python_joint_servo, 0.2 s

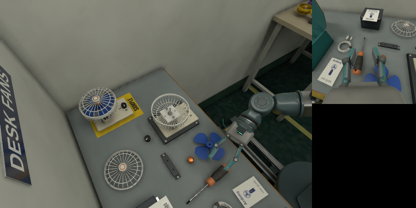R joints -47 73 86 83 69 -55 86, 407 632 909, -24 86 -45, 96 28 1, 46. Torso joints 708. Base. Camera 341 892 1518, 51 -27 -82, -52 -85 -4
arm.servo_j([-0.813, 1.269, 0.086, 0.083, 1.209, -0.965, 1.507])
arm.gripper.move(0.046)
torso.move(0.708)
base.move(0.000, 0.000, 0.000)

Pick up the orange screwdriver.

arm.servo_j([-0.858, 1.127, 0.070, 0.067, 1.564, -0.755, 1.265])
